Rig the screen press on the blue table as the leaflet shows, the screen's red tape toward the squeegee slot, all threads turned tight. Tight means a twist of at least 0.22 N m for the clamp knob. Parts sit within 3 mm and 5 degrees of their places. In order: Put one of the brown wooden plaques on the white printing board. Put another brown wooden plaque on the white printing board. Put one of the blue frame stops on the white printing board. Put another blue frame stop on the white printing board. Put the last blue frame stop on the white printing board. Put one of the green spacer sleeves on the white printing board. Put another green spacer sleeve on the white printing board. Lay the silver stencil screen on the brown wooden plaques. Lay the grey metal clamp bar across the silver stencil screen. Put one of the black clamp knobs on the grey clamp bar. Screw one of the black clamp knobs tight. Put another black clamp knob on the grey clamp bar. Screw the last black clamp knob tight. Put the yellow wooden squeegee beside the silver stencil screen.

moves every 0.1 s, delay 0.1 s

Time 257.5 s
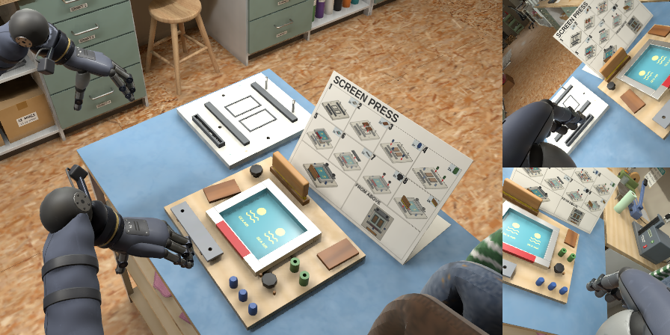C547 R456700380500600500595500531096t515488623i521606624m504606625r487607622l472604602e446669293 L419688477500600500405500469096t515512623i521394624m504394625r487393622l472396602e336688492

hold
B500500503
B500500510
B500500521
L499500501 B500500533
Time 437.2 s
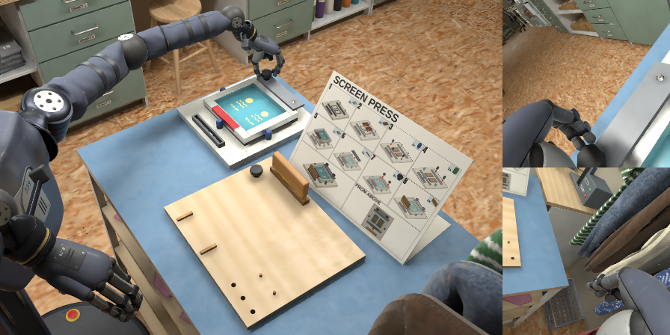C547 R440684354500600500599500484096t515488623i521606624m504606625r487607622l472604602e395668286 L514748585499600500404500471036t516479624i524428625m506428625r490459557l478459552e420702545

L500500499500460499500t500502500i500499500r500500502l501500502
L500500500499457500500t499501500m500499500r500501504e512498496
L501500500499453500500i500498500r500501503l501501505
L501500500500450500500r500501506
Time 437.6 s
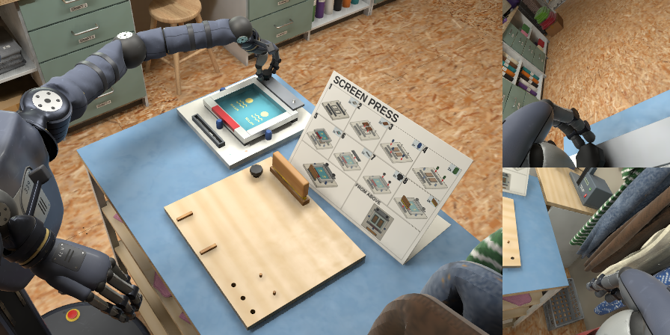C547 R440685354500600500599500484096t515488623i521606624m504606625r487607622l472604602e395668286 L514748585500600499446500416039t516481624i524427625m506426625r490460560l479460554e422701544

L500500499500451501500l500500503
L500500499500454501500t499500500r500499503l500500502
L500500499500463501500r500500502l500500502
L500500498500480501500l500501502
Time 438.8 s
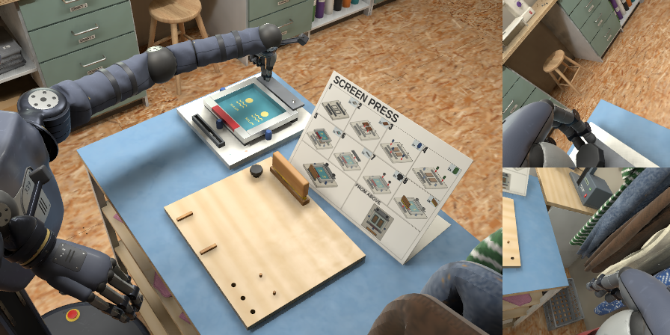C547 R441685354500600500599500484096t515488623i521606624m504606625r487607622l472604602e395668286 L514748585500600500510500400032t515476624i524429625m506428625r490460566l479461559e441702531

L500500501500534500500t500502500i500502500r500500501
L499500501499548500500t500495498m500503499r500501500
L498500500499554500500t500487497i499503499m500506499r500500497l500500498e455492526
L499499500500553499500t500482495i499506498m500508498
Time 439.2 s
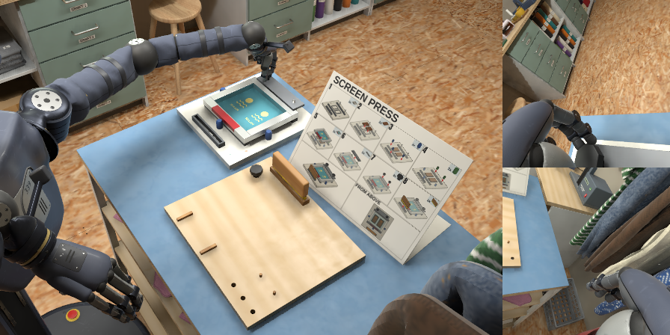C547 R440685354500600500599500484096t515488623i521606624m504606625r487607622l472604602e395668286 L514748585499600500456500410031t516476624i524431625m506429625r490460566l479461559e427703541

L500498500500547499500t499484496i499507498l501500497
L500498501500542499500t499484496i499508498m500508498r500500497l501499497
L500498501499539499500
L500498501499537499500r500500497l500500498
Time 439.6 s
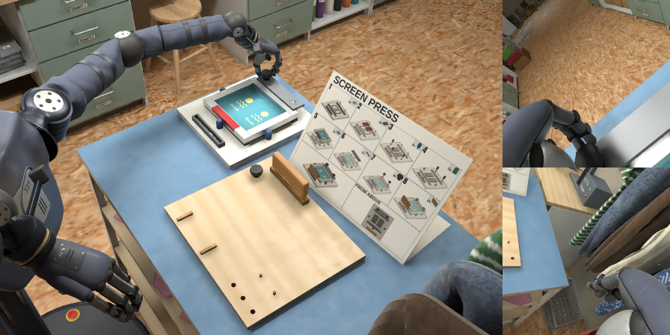C547 R440685354500600500599500484096t515488623i521606624m504606625r487607622l472604602e395668286 L514748585499600500407499464028t517474624i524432625m506430625r490460561l479460555e418701546

L501498502500535499500r500500497l500500498
L501498501500528499500
L501499500500515499500t497483496r500499497l500499498
hold
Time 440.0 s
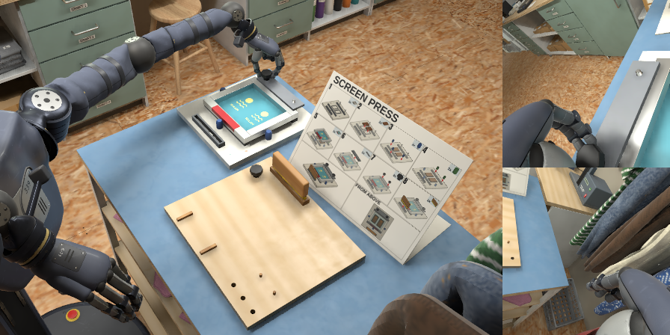C547 R440685354500600500599500484096t515488623i521606624m504606625r487607622l472604602e395668286 L514748585500600500400500502028t518475624i524432625m506431625r491460559l479460553e426702542

hold
L501499501500498500500t497486496i500505499m500505498l500499499
L501499501500495500500t499495499i500502500m500502499l500500499
L501499501500488500500t500501500i500499500m500499500r500500501l500500501
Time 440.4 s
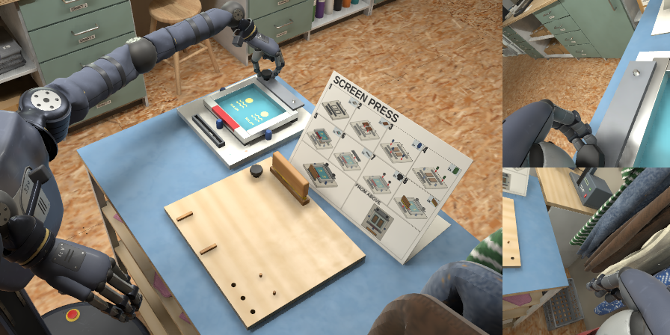C547 R440685354500600500599500484096t515488623i521606624m504606625r487607622l472604602e395668286 L514748585499600500400499501029t517475624i524432625m506431625r491459557l479459552e427702541

L500499501500480499500t501502500i499498500m500498500
L500499500500471499500t501502500i499496500m500497500
L500500499499465500500t501503500i500496500m500495500
L501500499499462500500i500496500m500497500
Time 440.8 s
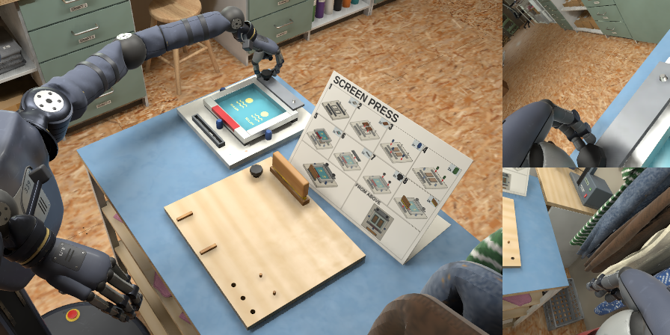C547 R440684354500600500599500484096t515488623i521606624m504606625r487607622l472604602e395668286 L514748585500600500405500468034t517478625i523429625m506429625r491459558l478459553e419701545

L501500499500459500500t499503500m500498500r500500502l500501502
L501500500500456500500r500500504l500501504e511499494
L500500500500453500500t498501500r500501503
L500499500500450500500l500500503
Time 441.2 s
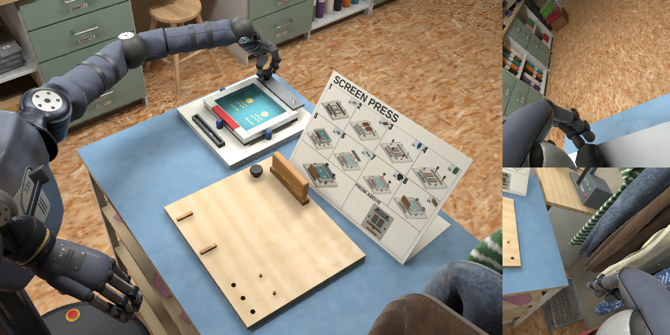C547 R440685354500600500599500484096t515488623i521606624m504606625r487607622l472604602e395668286 L514748585500600500442500418040t516481625i523426625m506426625r491459561l478460556e420701545

L500500499500452500500r499500502
L501501499500458500500r499500502l500500502
L501501499500464501500
L499500499500477501500r500500502
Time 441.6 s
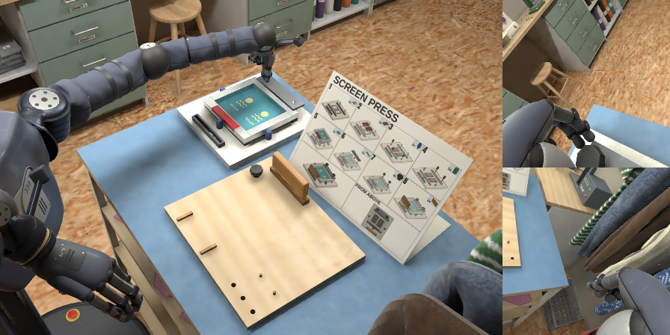C547 R440685354500600500599500484096t515488623i521606624m504606625r487607622l472604602e395668286 L515748585501600500505500400041t515482625i523426625m506426625r490460563l478460558e436702535

L499500498500491501500r500500502
Lr500500502l501500501
hold
Lr500500501l501501501
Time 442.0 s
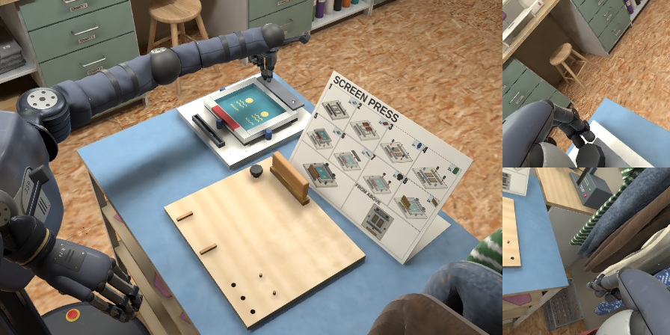C547 R440685354500600500599500484096t515488623i521606624m504606625r487607622l472604602e395668286 L514748585500600500519500402041t515482625i523426625m506426625r490460565l478460559e444701528

hold
Lt500491500i500507500m500507500
L500500500500501500500t500497499i500501500m500501500
L499500500500504500500t500491498i500504499m500503499r500500499l500500499
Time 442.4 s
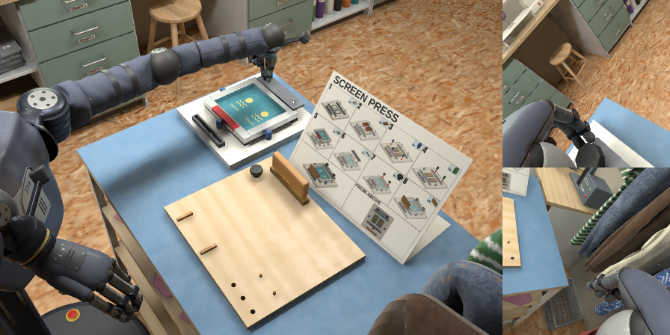C547 R440685354500600500599500484096t515488623i521606624m504606625r487607622l472604602e395668286 L514748585500600500519500402034t515478625i524429625m506429625r490460566l479461560e444701528

L499500500500508500500t500498500i500505500m499500500r500500501
L500500500499517500500t500502500i500504500m500500501
L500499501499531500500t500499500i499500500m500501500r500500501
L499500500500541500500t500491498i499502499m500504499r500500497l500499499e456498531
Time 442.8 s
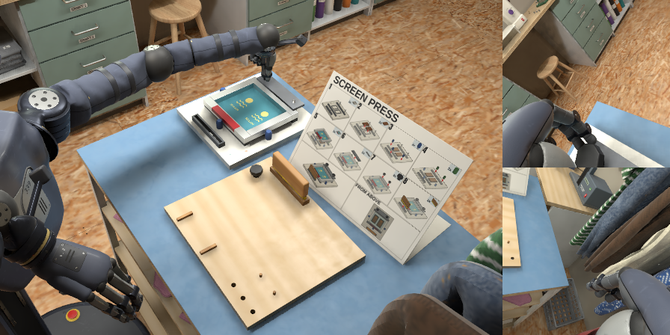C547 R441685354500600500599500484096t515488623i521606624m504606625r487607622l472604602e395668286 L515748585500600500499500400032t516477624i524431626m506428626r490460567l479461559e439702533

L499499500500545499500t501485496i499505498m500507497l501500497
L499500500500545500500t500484496i500506498
L499499500500545500500t499486497m500507498r500500497l501499497
L500499501499544499500t499485497i500508499m500508498r500500497l501500498
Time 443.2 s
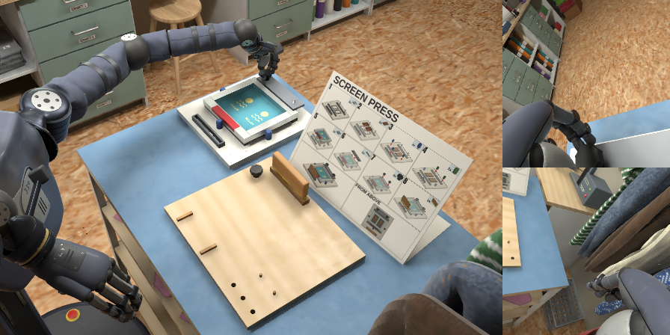C547 R440685354500600500599500484096t515488623i521606624m504606625r487607622l472604602e395668286 L514748585499600501431500428029t517474624i523431625m506430625r490460563l479461556e420701545

L500499501499542499500l500500498
L500499501500540499500t499485496i499507499r500500497l500500498
L501499501500537499500l500500498
L501499502500535500500
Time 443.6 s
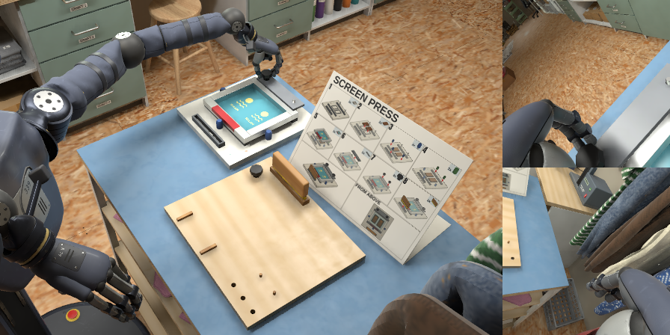C547 R440684354500600500599500484096t515488623i521606624m504606625r487607622l472604602e395668286 L514748585499600500404499473028t517475624i524432625m506431625r490460560l479460554e419701546

L501499501500527499500r500499498l500499498
L500500500500513499500
hold
Lt497483495m500506498r500499498l500499499
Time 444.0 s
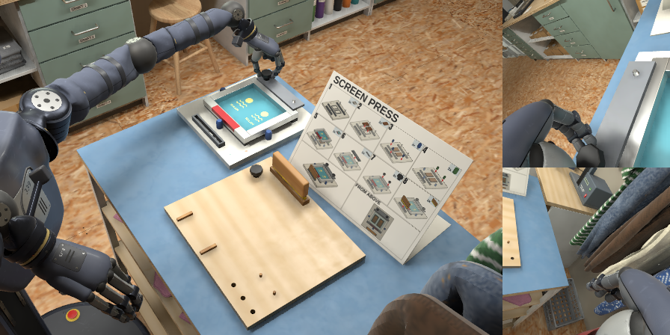C547 R440685354500600500599500484096t515488623i521606624m504606625r487607622l472604602e395668286 L514748585500600501400500503028t518475624i523432625m506432625r490459558l478459552e427702541

L501499501499500500500
hold
Lr499498499
hold
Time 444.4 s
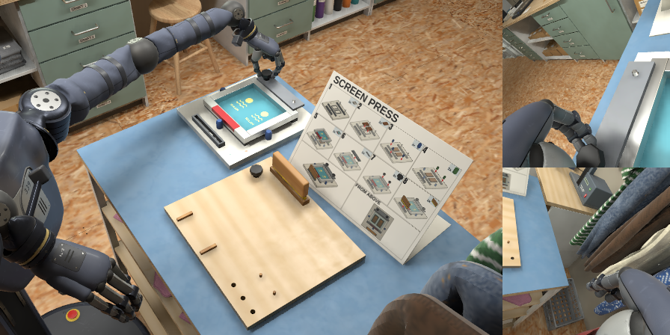C547 R440685354500600500599500484096t515488623i521606624m504606625r487607622l472604602e395668286 L514748585500600500400500504028t517475624i523432625m506431625r490459556l478459551e428702541

L501500500500499500500t498492498i500503499m500503499r500499500
L501500500500497500500t500501500i500501500m500501500r501501500
L500500501500491500500t500501500i500498500m500498500
L500500501500483500500t500502500i500497500m500497500r500501500
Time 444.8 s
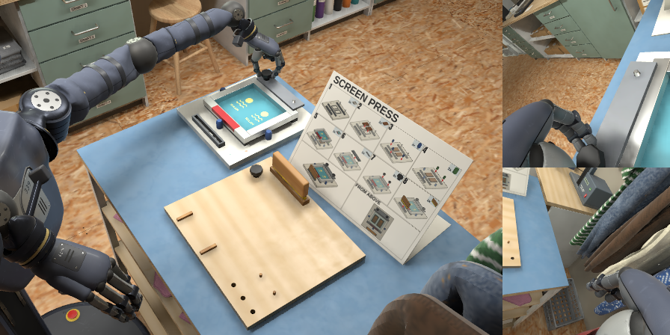C547 R440685354500600500599500484096t515488623i521606624m504606625r487607622l472604602e395668286 L514748585500600500400500498031t517478624i524432625m506431625r491458556l478459551e426702542

L500500500500475500500t500503500i500495500m500496500
L500500499500468500500m500496500
L500500499500463499500i500497500r500500501
L500500499500460499500t499501500i500498500r500501502l500501501e498494503
